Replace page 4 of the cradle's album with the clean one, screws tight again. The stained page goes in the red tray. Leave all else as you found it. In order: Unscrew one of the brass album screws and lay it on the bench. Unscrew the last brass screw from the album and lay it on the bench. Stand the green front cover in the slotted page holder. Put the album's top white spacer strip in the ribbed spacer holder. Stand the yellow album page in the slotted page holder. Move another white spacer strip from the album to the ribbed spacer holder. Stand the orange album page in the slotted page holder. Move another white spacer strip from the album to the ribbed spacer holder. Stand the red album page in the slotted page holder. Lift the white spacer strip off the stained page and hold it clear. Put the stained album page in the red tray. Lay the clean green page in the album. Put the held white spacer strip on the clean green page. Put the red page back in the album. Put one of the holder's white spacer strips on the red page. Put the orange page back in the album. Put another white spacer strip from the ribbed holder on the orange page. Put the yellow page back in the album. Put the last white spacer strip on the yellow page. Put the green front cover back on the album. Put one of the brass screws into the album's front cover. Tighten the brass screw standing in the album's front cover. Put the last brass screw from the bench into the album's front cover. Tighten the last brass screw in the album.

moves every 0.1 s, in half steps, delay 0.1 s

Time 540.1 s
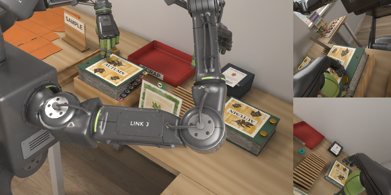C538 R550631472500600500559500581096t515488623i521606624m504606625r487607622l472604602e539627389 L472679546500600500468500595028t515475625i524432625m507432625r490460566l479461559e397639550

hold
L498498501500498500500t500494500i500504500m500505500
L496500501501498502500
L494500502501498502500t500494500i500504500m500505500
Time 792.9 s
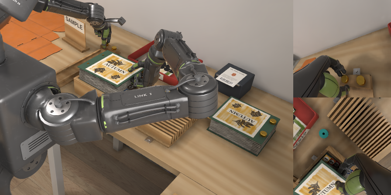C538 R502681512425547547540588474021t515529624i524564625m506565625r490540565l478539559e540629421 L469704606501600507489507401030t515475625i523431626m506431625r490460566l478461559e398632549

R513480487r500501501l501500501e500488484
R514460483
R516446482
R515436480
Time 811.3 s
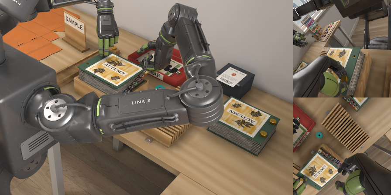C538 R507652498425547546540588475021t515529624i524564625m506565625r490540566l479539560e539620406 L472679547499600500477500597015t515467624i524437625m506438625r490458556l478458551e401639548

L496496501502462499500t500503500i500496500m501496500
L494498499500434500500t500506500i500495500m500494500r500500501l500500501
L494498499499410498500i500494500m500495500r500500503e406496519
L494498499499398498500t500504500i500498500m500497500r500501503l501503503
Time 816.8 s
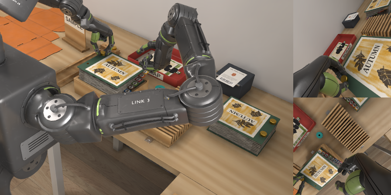C538 R507652498425547546540588475021t515529624i524564625m506565625r490540566l479539560e539620406 L471679546500600500404500472013t516467624i524439625m506439625r490459557l478459552e372617549

L498496501502574499500e500580521
L498496501502578499500r499499499e514594520
L497496503500588500500e537592513
L498496501500596500500
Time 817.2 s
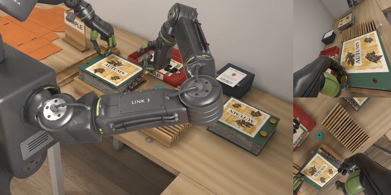C538 R507652498425547546540588475021t515529624i524564625m506565625r490540566l479539560e539620406 L471679547500600500404500528013t515467624i524439625m506439625r490458556l478458551e375635553

L498496501502600499500
L500496500502604499500
Re500500500 L500496500502606499500e607498478
L500496500500592500500
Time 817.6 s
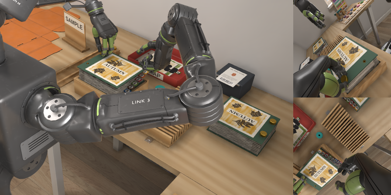C538 R507652498425547546540588475021t515529624i524564625m506565625r490540566l479539560e539620406 L472679547500600499456501590013t515467624i524439625m506439625r490457556l478458551e393640551

L499496498501554502500
hold
hold
hold
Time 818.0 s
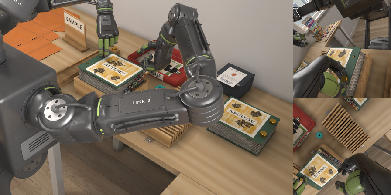C538 R507652498425547546540588475021t515529624i524564625m506565625r490540566l479539560e539620406 L472679547500600499479501598013t515467624i524439625m506439625r490457556l478458551e401640548

hold
Lt500488496
L497494500
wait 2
L497494500502498499500t500492497i499505498m500504498
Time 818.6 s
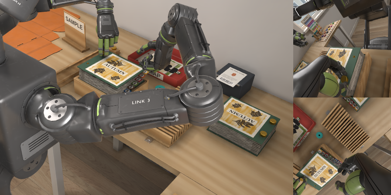C538 R507652498425547546540588475021t515529624i524564625m506565625r490540566l479539560e539620406 L472679547499600499479500598013t515467624i524439625m506439625r490457556l478458551e401639548

L497494500502494499500t500498500i500501500m500501500
L497494500500480500500t500501500i500498500m500498500
L496496501500462500500t500503500i500496500m500496500e463496512
L494500499500434500500t500505500i500494500m500493500r500500501l500500501
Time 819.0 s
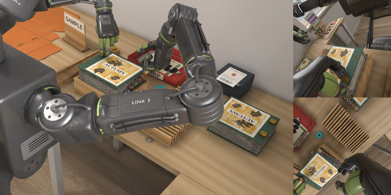C538 R507652498425547546540588475021t515529624i524564625m506565625r490540566l479539560e539620406 L472678547499600500464500593017t514469624i524437625m506437626r490457556l478458551e397639550

L494500499499410498500t501506500i499495500r500500503l500501504
L494500499499398498500t501504500m500497500r500501504l500501503e405488514
L496498498499398498500r500502507l501502505
L497498497499404498500r500501504l501501502e436454499
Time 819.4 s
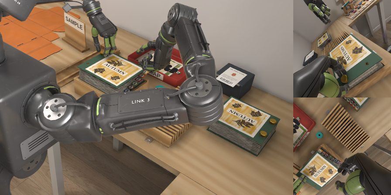C538 R507652498425547546540588475021t515529624i524564625m506565625r490540566l479539560e539620406 L471679547500600500409500540027t515474624i524432625m506432626r490459562l478460555e378636553

L496500495499412498500r500499503
L497498497500416500500r500500502l500500502
L499498496499418498500r500500502
L500498497499420498500e509452489
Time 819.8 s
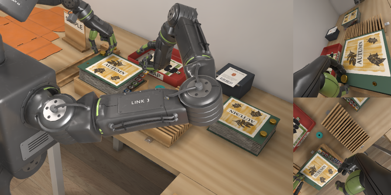C538 R507652498425547546540588475021t515529624i524564625m506565625r490540566l479539560e539620406 L471679547500600500401500488028t515474624i524432625m506432626r490459564l478460557e371626551

L499498498500418500500r500500501l501500502
L499496498498414501500r500501501e542458488
L500498497499408498500
L502498499500402500500r500501501
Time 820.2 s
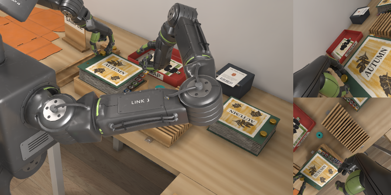C538 R507652498425547546540588475021t515529624i524564625m506565625r490540566l479539560e539620406 L471679546500600500427500432028t515474624i524432625m506432626r490459565l479461559e379617549

L502498499500396500500e591474478
L499498498500394500500
L499498498498394501500e596488469
L499500498498396501500
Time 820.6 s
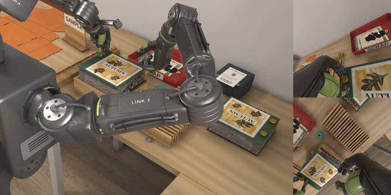C538 R507652498425547546540588475021t515529624i524564625m506565625r490540566l479539560e539620406 L472678547501600500504500400028t515474624i524432625m506432626r490460566l479460559e398613544

L499498498498396501500
L497500497498396501500e581508463
L497500497498396501500e575492453
L499498498500396500500e570494452
